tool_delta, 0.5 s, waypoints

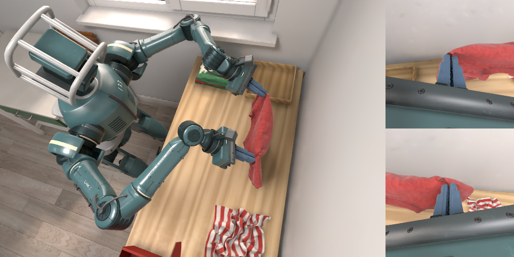R 80 666 207, 79 58 -19, -8 -20 -98, 3. L 145 663 436, 75 59 -30, -50 22 -84, 2. Base. Camera 1045, -13 89 43, 99 14 0

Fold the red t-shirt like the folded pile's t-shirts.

R411469472507486502499 L411532474493486498498 B500500500
